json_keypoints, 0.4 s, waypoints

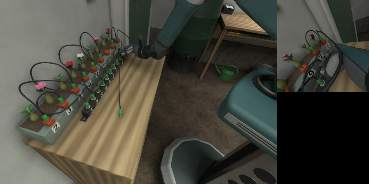R 698 206 916, 54 76 -36, 76 -62 -18, 0, tips 18 39 107, 19 51 108, 7 45 63. Base. Camera 112 580 1335, 50 -47 -72, -64 -77 6
{"arm": {"points": [633.3, 114.2, 958.6, 690.1, 212.0, 917.3, 705.4, 199.6, 913.8], "thumb": [17.9, 38.6, 106.7], "index": [19.3, 50.9, 107.5], "middle": [6.7, 45.0, 62.6]}, "base": [0.0, 0.0, 0.000]}

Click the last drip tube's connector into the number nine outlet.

{"arm": {"points": [632.8, 113.7, 950.6, 689.7, 211.4, 909.2, 705.0, 199.0, 905.7], "thumb": [18.9, 48.6, 101.7], "index": [21.3, 42.7, 102.4], "middle": [6.7, 45.0, 62.5]}, "base": [-0.1, 0.0, 0.001]}
